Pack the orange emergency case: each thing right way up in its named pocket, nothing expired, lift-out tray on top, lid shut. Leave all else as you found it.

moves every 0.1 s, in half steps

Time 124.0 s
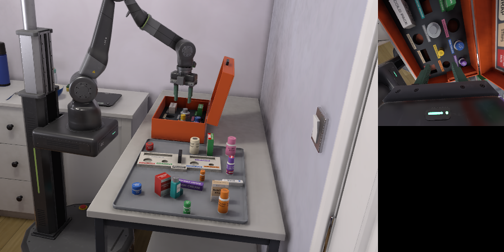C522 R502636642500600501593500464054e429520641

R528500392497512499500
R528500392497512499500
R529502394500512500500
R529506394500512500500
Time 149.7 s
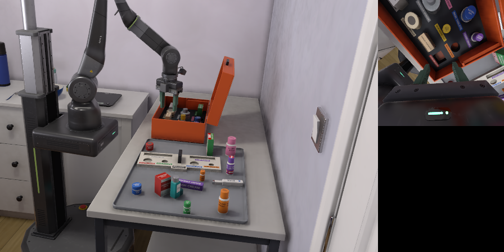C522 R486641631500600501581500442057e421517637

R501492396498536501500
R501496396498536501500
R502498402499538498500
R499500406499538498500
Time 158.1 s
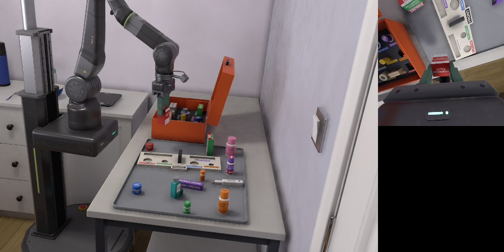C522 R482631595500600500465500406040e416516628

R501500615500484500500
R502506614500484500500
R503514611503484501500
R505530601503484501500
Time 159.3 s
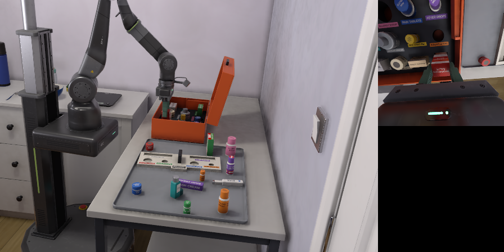C522 R483649633500600500489500401040e425518639

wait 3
R499498498
R501500497
hold
R499500498
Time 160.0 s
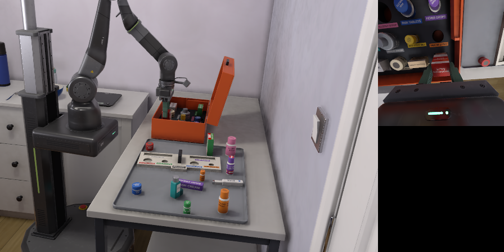C522 R483649632501600500489500401040e425518639

hold
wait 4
R496506500
R496514500
R496516500
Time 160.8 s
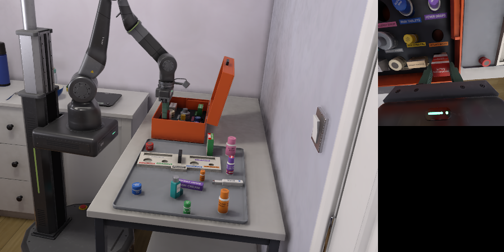C522 R483650632501600500489500401040e426519639

R498514501
R500516500
R500518500
R499524498
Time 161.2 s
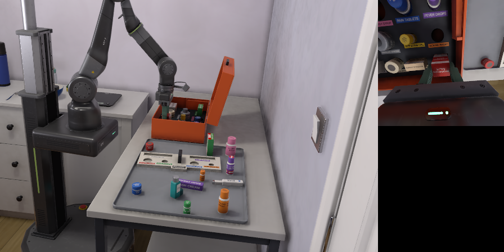C522 R483654633500600500489500401040e430520640

R497528499
R497528499
R498522501
R500512500
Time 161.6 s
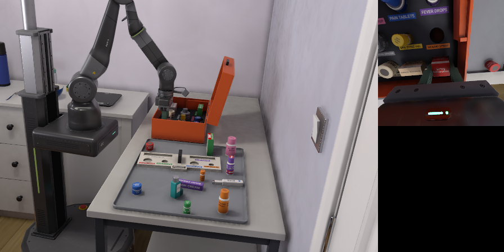C522 R483660633500600500489500401040e435522641

hold
hold
hold
R497498499500500500507
hold
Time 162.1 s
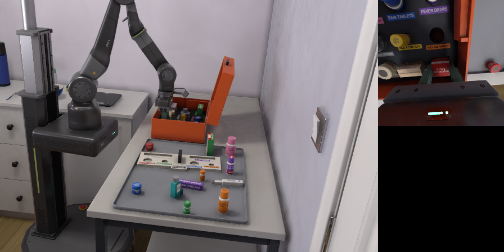C522 R483661632500600500489500401040e436522641

R500500500
R500500500
hold
hold
R497478499
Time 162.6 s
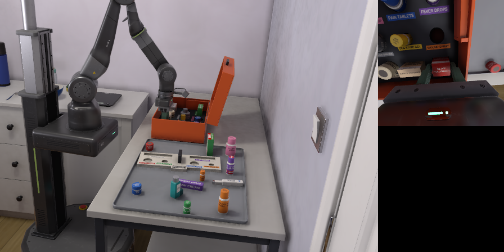C522 R483661633500600500489500401047e436523641

R498456497500498500497
R501430486500488500500
R503416469500476500500
R505424440500470500500
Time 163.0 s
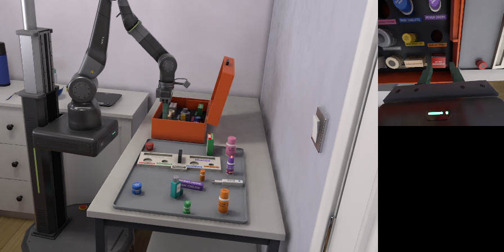C522 R483647629501600500498500400044e424518637

R509442414500470500500
R513462398500474500500
R515478393498478501500
R516490390498480501497
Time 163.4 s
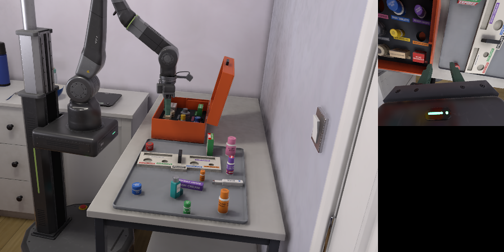C522 R486638609501600501518500402044e421517631

R515496388498482501500
R513500389498482501500
R513502389498480501500
R515502388500478500500
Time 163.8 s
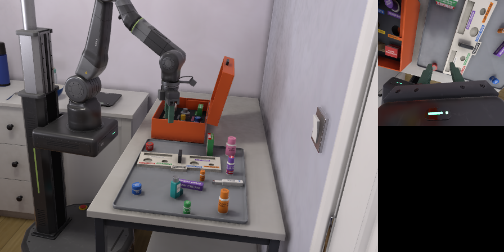C522 R489637588500600501530500405044e428520622

R515502388499478498500
R513500389497478499500
R514500391497478499500
R514500391498478501500
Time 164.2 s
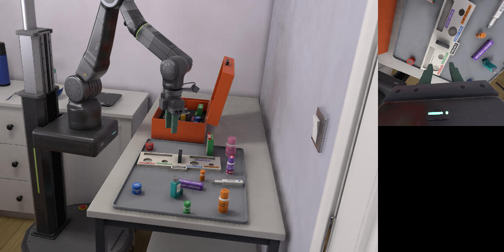C522 R492637561500600501548500412041e435525610

R514500391498480501500
R512500392499482498500
R512500392499482498500
R512502392497482499500
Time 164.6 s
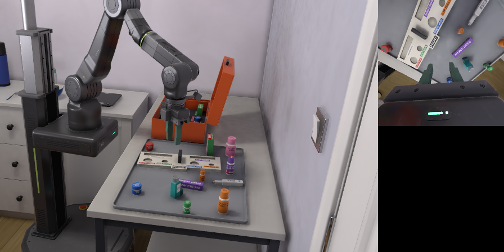C522 R495638537500600501560500420041e442532597

R513506394498482501500
R514512395500480500500
R513520401499478498500
R509528426497476499500
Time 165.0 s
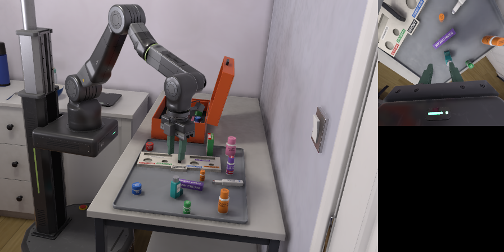C522 R499641514500600501571500430041e448544582

R505534456497476499500
R502532483499484498500
R498528497
R498516501
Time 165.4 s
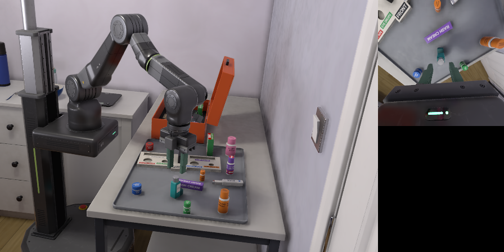C522 R499648508501600501579500439041e451550577

R499504503
hold
hold
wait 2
R498498504
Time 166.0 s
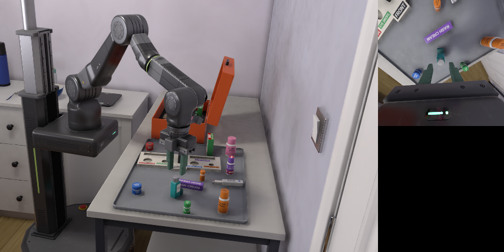C522 R499648508501600500579500439041e451550577

R499498505
hold
hold
hold
R499510503
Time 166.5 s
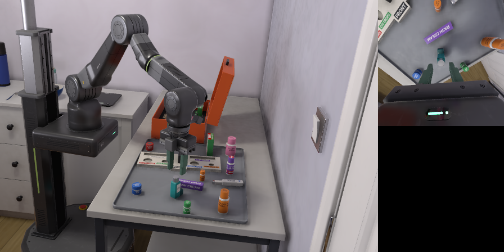C522 R499649508501600500579500439041e451550577

R500522504
R500530504
R499532503
R499532503
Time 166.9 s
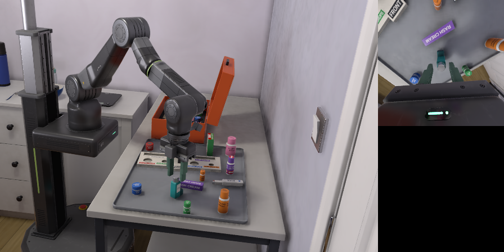C522 R500656509501600500579500439041e453552576

R499532503
R499528503
R497522502
R498510501
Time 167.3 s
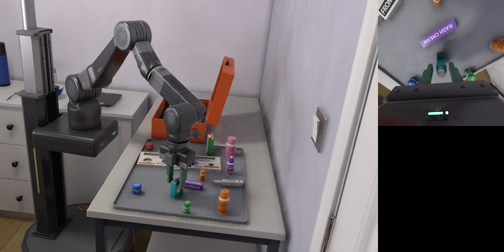C522 R500662509501600500579500439041e454555574

hold
hold
R498498504498502501496
hold
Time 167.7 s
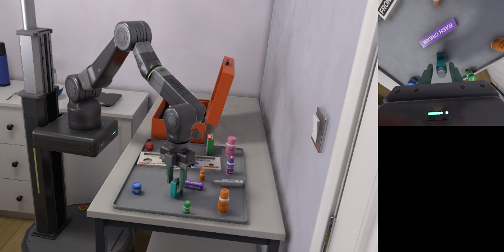C522 R500662509500600500578500438041e454555574

R499498503500500500500
hold
R498498501500500500496
hold
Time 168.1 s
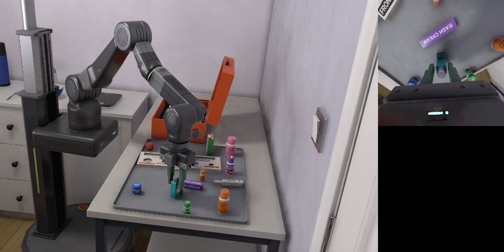C522 R500662509500600500579500438034e455555574

R498498501500500500496
hold
R499498503500500500496
hold
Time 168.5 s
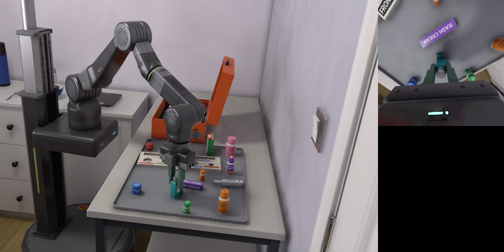C522 R500662509500600500579500438026e455555574

R499498503500500500496
hold
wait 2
R498478501499500498496
R498454504499498498500
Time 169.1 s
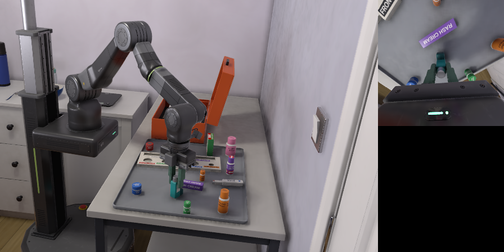C522 R500660508500600500579500438025e454554575

R498424513500496500500
R499404523500492500500
R500402544500488500500
R501414566500488500500
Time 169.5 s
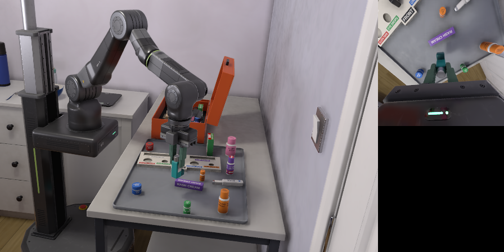C522 R500642513501600500582500443025e449545582

R504434588500490500500
R502454600500490500500
R502472609501490502500
R502482612501490502500
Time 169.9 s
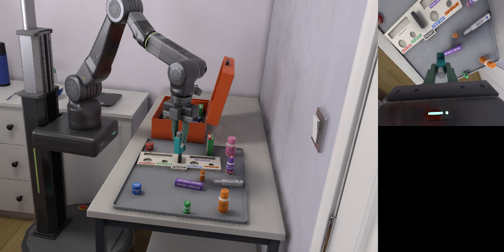C522 R500632534500600500586500449025e444534596

R502490612500492500500
R502496612502492499500
R502498614502492499500
R504498613500492500500
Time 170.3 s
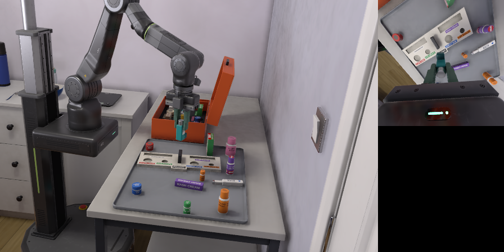C522 R501631558500600500589500455025e439527609

R503498611500492500500
R503498611502492499500
R502498612502492499500
R502498612500492500500
